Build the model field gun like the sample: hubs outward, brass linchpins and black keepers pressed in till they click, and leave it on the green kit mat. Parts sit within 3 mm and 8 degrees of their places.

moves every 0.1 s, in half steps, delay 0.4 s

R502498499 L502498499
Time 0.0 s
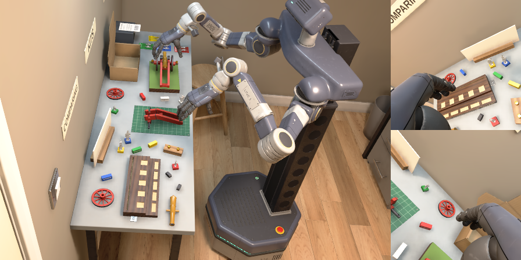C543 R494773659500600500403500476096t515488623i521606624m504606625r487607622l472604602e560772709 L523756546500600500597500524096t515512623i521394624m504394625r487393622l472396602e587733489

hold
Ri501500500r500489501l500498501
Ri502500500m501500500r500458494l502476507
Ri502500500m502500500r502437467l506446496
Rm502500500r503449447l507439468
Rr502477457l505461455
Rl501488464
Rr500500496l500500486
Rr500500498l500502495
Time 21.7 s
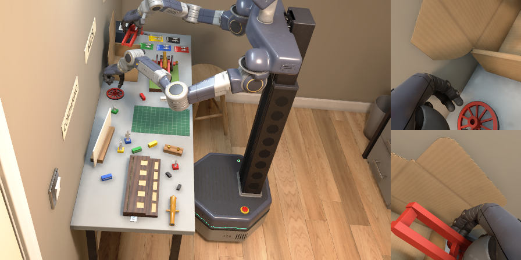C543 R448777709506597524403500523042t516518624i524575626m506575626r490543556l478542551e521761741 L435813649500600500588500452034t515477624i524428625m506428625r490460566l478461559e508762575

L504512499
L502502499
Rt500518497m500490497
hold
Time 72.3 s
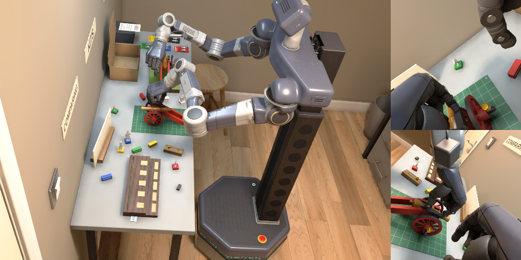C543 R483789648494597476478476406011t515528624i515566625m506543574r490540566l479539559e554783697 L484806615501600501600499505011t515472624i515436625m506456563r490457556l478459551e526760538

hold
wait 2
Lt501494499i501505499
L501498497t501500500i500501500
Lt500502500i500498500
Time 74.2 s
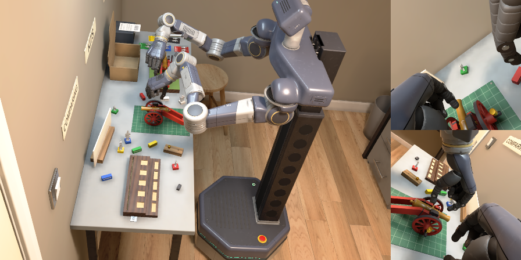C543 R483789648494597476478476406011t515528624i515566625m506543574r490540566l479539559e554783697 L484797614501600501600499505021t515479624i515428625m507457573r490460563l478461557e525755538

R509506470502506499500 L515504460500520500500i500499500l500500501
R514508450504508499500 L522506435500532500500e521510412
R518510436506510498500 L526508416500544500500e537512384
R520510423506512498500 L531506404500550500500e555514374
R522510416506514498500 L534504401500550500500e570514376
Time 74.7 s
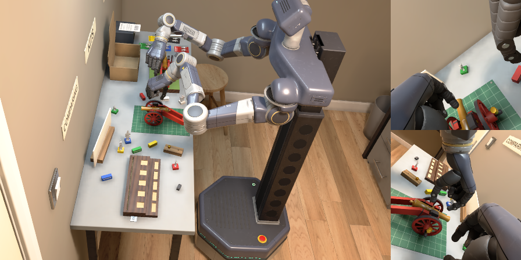C543 R483789647494597476477476406011t515528624i515566625m506543574r490540566l479539559e554783696 L485798613501600501600499502021t515479624i515428625m507457574r490460565l479461559e525756535

R523510413506514498500 L534504401502552499500e583512384
R523510413504514499500 L532504400500552500500e591510396
R521510414504514499500 L531504398500552500500e596508411
R521510414506514498500 L531504398500552500500
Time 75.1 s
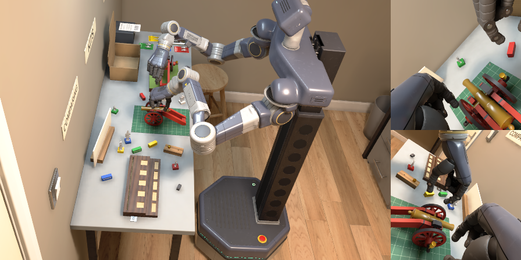C543 R486792634494598480470480407011t515528624i515566625m506543574r490540566l479539559e555787693 L490799596501600500596499471022t515479624i515427625m506457574r490460566l479461560e533758511

R521510414506516498500 L532504400500552500500
R522510416505516496500 L532506400498552501500
R523514418505514496500e469492461 L530508403498554501500
R522518416504514499500e470492457 L532510406500554500500
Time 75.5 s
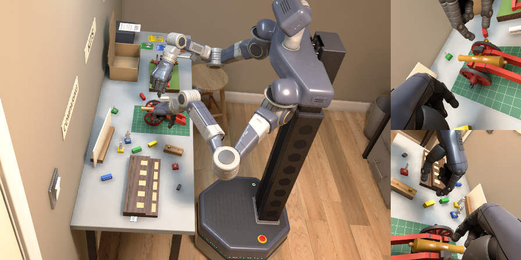C543 R491794614493599485459484410011t515528624i515566625m506543574r490540566l479539559e552790688 L498800574501600500577499436022t515479624i515427625m506457574r490460566l479461560e554761488

R521522418503516497500 L530514409500554500500
R521526420505516496500 L531518411497554499500
R520530423505516496500 L530522413497552499500e511498496
R519536427503516497500 L528528416500552500500e503494497
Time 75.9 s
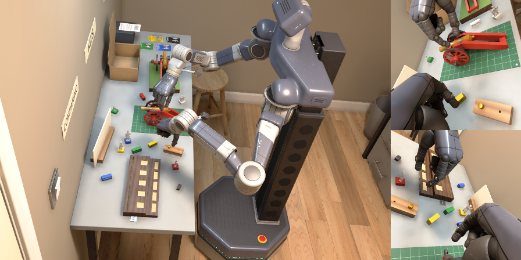C543 R496797595495599491449489415011t515528624i515566625m506543574r490540566l479539559e545789679 L504802551500600500546500411022t515479624i515427625m506457574r490460566l479461560e572764478

R518536436503514497500 L526532421498552501500
R515536447503510497500 L524534430498550501500
R510528465502508499500 L519530448497540499500
R508520479500506500500 L513522467497528499500
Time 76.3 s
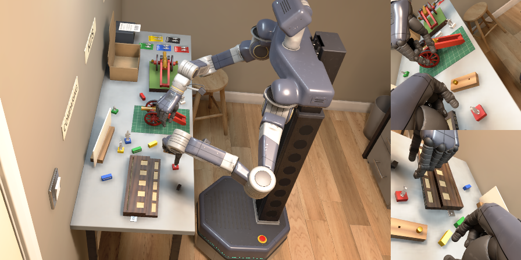C543 R500803577497600495439494421011t515528624i515566625m506543574r490540566l479539559e540788667 L511806531500600500508500400022t515479624i515427625m506457574r490460566l479461560e580766477

L508510485498514501500
R504502499 L503502497
R503498501500500500500
hold
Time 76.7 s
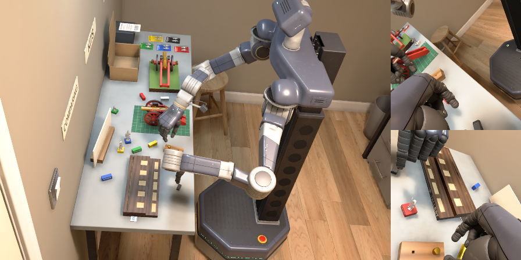C543 R503811565498600498432498427011t515528624i515566625m506543574r490540566l479539559e538789657 L516813515500600501473501404022t515479624i515427625m506457574r490460566l479461560e579766477

hold
hold
L501498504
R501498504 L502498506
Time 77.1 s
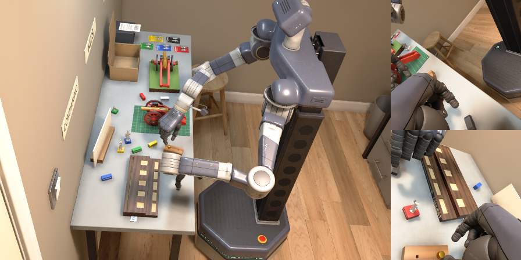C543 R503812563499600498431498428011t515528624i515566625m506543574r490540566l479539559e538789655 L517815513500600500467500406022t515479624i515427625m507457574r490460566l479461560e579766477

hold
hold
hold
R505516503 L501518502500502500500
R506534505 L499538503e492510507
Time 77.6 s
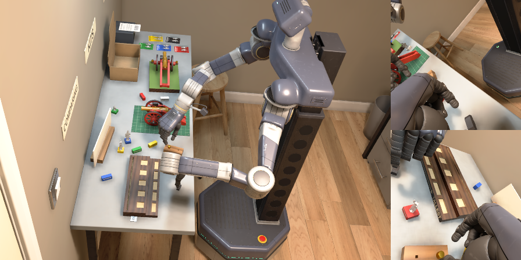C543 R503812564499600498431498428011t515528624i515566625m506543574r490540566l479539559e538789655 L516815513500600500467500406022t515479624i515427625m506457574r490460566l479461560e579766477

R504538505 L499542503500502500500e492510507
R503530503 L501534502
R503516501 L503520501
hold
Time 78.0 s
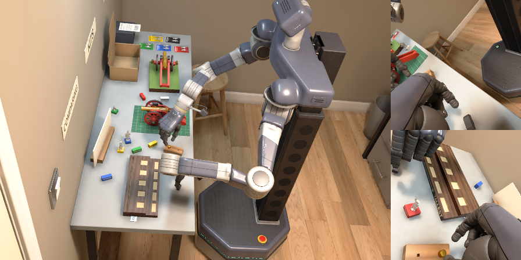C543 R504815564499600498431498428011t515528624i515566625m506543574r490540566l479539559e539790656 L516818514500600500466500406022t515479624i515427625m506457574r490460566l479461560e578767477

hold
hold
Rt500503500i500496500 Lt500495500i500504500
R501498502
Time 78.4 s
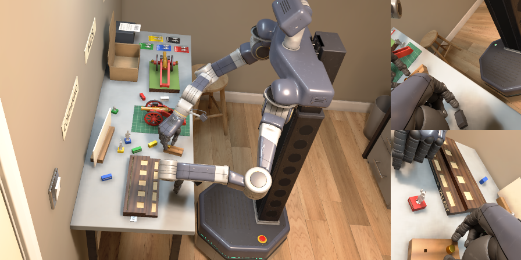C543 R504820564499600498431498428011t515528624i515566625m506543574r490540566l479539559e542793657 L516824514500600500466500406022t515479624i515427625m506457574r490460566l479461560e578769479

Ri500496500 Li500504500
Rt500503500i500496500 Lt500496500i500504500
Ri500496500 Li500504500
Rt500503500i500496500 Lt500497500i500504500
Rt500503500i500496500 Lt500496500i500504500
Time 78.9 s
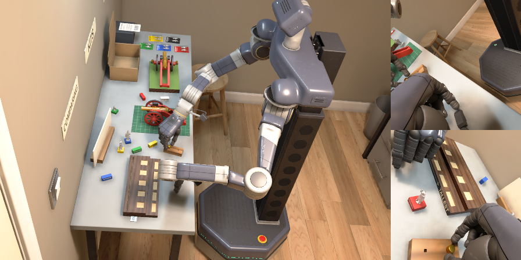C543 R504820564499600498431498428008t515530624i515563625m506543574r490540566l479539559e542793657 L516824514500600500466500406017t515476624i515429625m507457574r490460566l479461560e578769479

Ri501495500 Lt500498500i500502500
Rt500499500i500499499 Lt500494498i500506498m500500499r500500498l500499499
Rt501504499i501495498m500500499r500500499 Lt500490497i501510497m500500497r500500497l501500497
Rt501509497i501492497m500500497r500500497l500500498 Lt501490497
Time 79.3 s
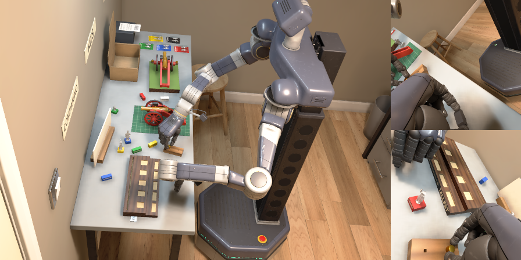C543 R504820564499600498431498428002t515534624i516559625m506543574r490540566l479539559e542793657 L516824514500600500466500406012t515472624i515433625m507457574r490460566l479461560e578769479

Rt501512497i501491497l501500497 Lt501489497i502510497m500500497r500500497l501499497
Rt501511497m500500497r500500497 Lm500500497r500500497l501499497
Ri502490497m500500497r500500497l501501497 Lm500500497
Rm500500497r500500497 Lm500500497r500500497l500500498
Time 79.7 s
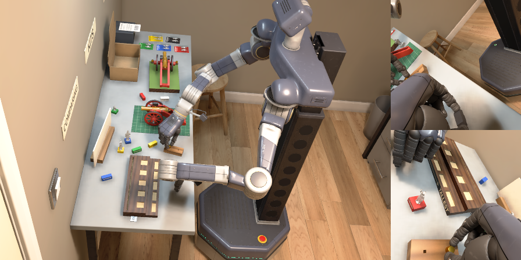C543 R504820564499600498431498428001t515533624i516557625m506544574r490540566l479539559e542793657 L516824514500600500466500406010t515471624i515435625m507457572r490460564l479461558e578769479

Rm500500497r500500497l500500498
Rm500500497r500500497l500500498 Lm500500497r500499497l500500498
R503494501 L501488502
R503484501m500500497r500501497l500501498 L501472502m500500497r500499498l500499498
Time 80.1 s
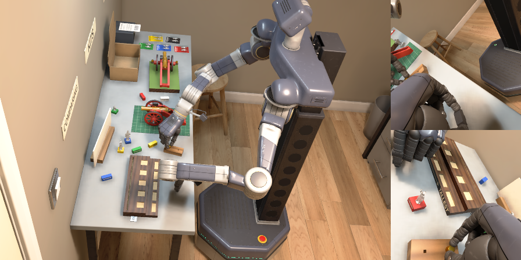C543 R504820564499600498431498428000t515535624i516556625m506544570r490540562l479540556e542793657 L516824514500600500466500406010t515471624i516435625m507456568r490460561l479460555e578769479

R503476501e487488500 L498458513500492500500
R501474504e485486500 L493450531500478500500
R501468510m500501498r500501499l500501499e489486504 L486450550498464501500m500499499r499499499l500499499
R498460521 L481458567500454500500
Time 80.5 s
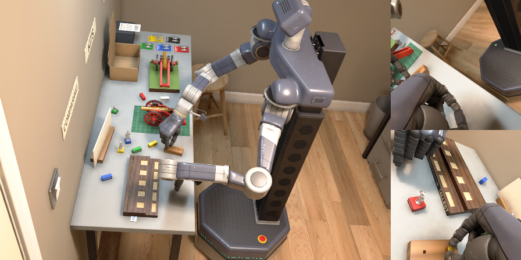C543 R504819564499600498431498428000t515535624i517556625m506544566r490540559l479540553e542793657 L516822514500600500466500406010t515471624i516434625m507456565r490459558l479460552e578769478

R496454541 L476462579500450500500e498500501
R492452561t502510497r499501499 L474466586500448500500r500498499e492496500
R490454576 L473466588500448500500e484490501
R488458583 L474468590500448500500
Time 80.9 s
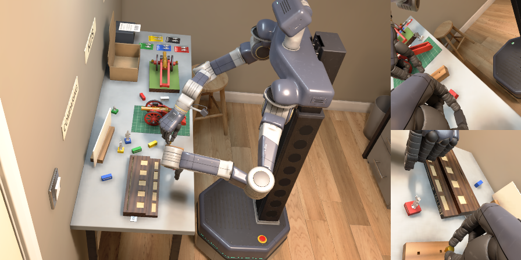C543 R504813565499600498431498428001t515535624i517556625m506545564r490541557l478541552e539790657 L513812522500600499485499401010t515471624i516434625m507456563r490459556l478459551e579767477

R489462585 L473470594501448502500
R489464585 L471474595501448502500
R487468588e517492553 L471476595500448500500e437468520
R488470590e519492553 L471478597500446500500e423462528
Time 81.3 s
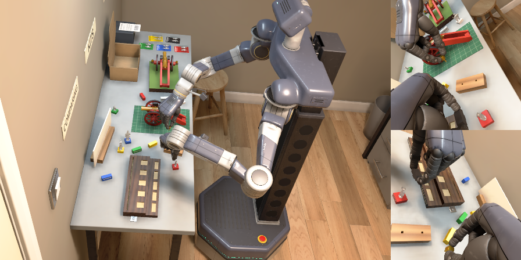C543 R502804577498600498431498428001t515535624i517556625m506545563r490542556l478541551e539788665 L508806538501600499520499402010t515471624i516434625m507455563r490457556l478458551e577766477

R488472590e521494548 L471480597501446502500e415468543
R488472590e524494545 L473484594501448502500e410474560
R487472588e523494541 L472486592500448500500e408478575
R487474588e523492539 L472488591500446500500e410484589
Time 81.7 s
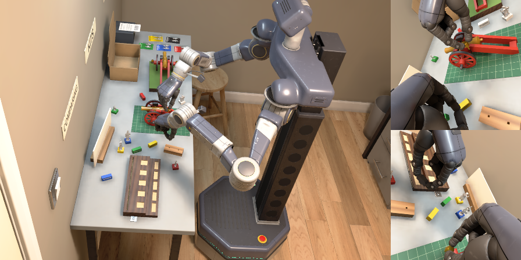C543 R498795598498600498431497428001t516535624i517556625m506545563r490542556l478541551e543788676 L500799561501600499560499420010t515471624i516434625m507455563r490457555l478458551e566761480

R487474588e522490537 L473492588501446502500e416486600
R487472588e520488536 L476496583501446502500e429488608
R490474583e516486533 L478500578500448500500e441490613
R492476574 L479504574500448500500e453494613
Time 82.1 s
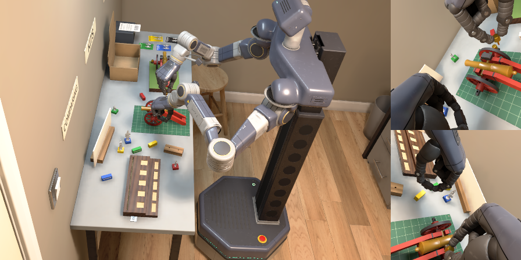C543 R495789618498600498431497428001t516535624i517556625m506545563r490542556l478541551e548787687 L493796582501600499587499450010t515471624i516434625m507455563r490457555l478458551e546754493

R493478557 L486514555501460502500e472504591
R494484540 L494526527501478502500e489508545
R498490521 L500526506e498512515
R501494504 L501512497
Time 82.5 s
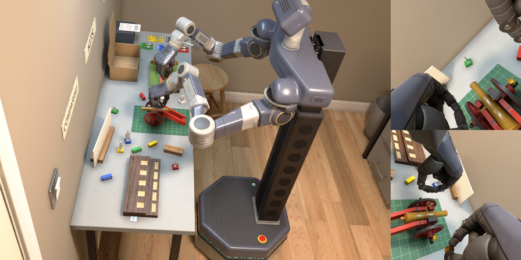C543 R492784637498600498431497428001t516535624i517556625m506545563r490542556l478541551e553784695 L487796600501600499599499488010t515471624i516434625m507455563r490457555l478458551e529751517

L503502497
hold
hold
hold
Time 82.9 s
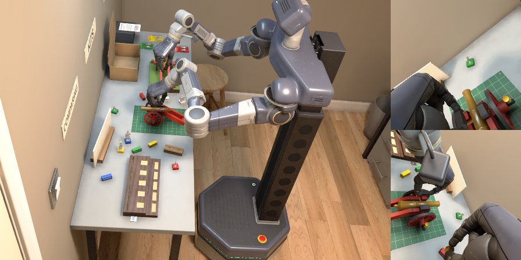C543 R491781645499600498431498428001t516535624i517556625m506545563r490542556l478541551e555782698 L485801606500600499600500504010t515471624i516434625m507455563r490457555l478458551e526753529

hold
R503498495 L503500495
hold
hold
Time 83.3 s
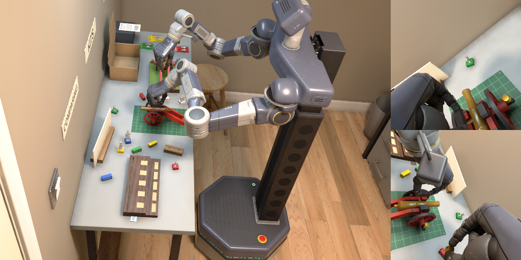C543 R491781645499600498431498428001t516535624i517556625m506545563r490542556l478541551e555782698 L485801606500600499600500503010t515471624i516434625m507455563r490457555l478458551e526753529

hold
L503510497
L503520495501500502500
Rt503511497i501491497r500501499 L501518497
L501512497
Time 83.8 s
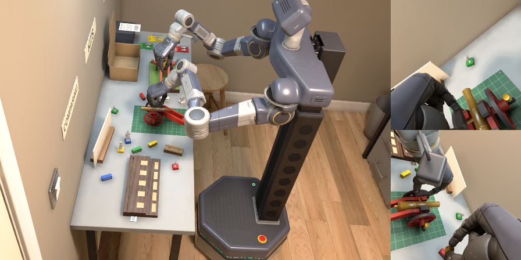C543 R491781645499600498431498428001t516535624i517556625m506545563r490542556l478541551e554782698 L485801606500600499600500503010t515471624i516434625m507455563r490457555l478458551e526753529

L501510497
L502508499
Rt500510496 L502504499500498500500
Lt502490498
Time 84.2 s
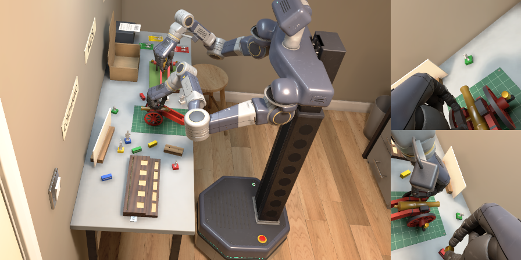C543 R491781645499600498431498428001t516535624i517556625m506545563r490542556l478541551e554782698 L485804605500600499600500503010t515471624i516434625m507455563r490457555l478458551e526755528

hold
hold
hold
Lt500495499i500505499
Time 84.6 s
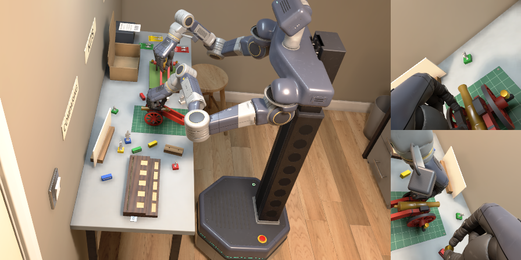C543 R491781645499600498431498428001t517535624i516557626m506545563r490543556l478541551e554782698 L485806605500600499600500504010t515470624i516434625m507455563r490457555l478458551e526756529

Lt499500500i500501500
Lt500502500i500498500
Lt500503500i500497500
Lt500504500i500496500
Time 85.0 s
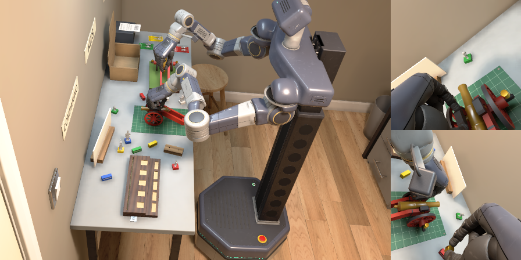C543 R491781645499600498431498428001t516535624i516557626m506545563r490543556l478541551e554782698 L485806605500600499600500504010t516471624i516434625m507455563r490457555l478458551e526756529

L501494497
L501480497t500504500m500501505r500501502l500501501
L502466499t500503500i500499500m500502507r500502506l501502505e496478499
L502460499t500503500i500499500m500502507r500502504l500501504
